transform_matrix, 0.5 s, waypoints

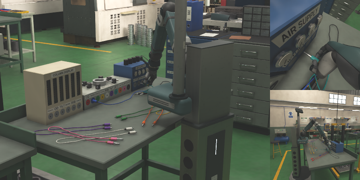R 569 -181 30, 21 47 -86, 30 -87 -40, 0, tips 18 40 104, 18 60 107, 7 45 62. Base. Camera -1358 1534 767, 73 -62 -28, -65 -76 0
matrix: 0.931 0.300 0.208 0.569 0.176 -0.867 0.465 -0.181 0.320 -0.397 -0.860 0.030; gripper: 0.000; thumb: 0.018 0.040 0.104; index: 0.018 0.060 0.107; middle: 0.007 0.045 0.062
base: 0.000 0.000 0.000

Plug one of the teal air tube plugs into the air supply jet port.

matrix: 0.947 0.271 0.174 0.580 0.156 -0.858 0.489 -0.176 0.282 -0.436 -0.855 0.030; thumb: 0.021 0.059 0.091; index: 0.023 0.041 0.094
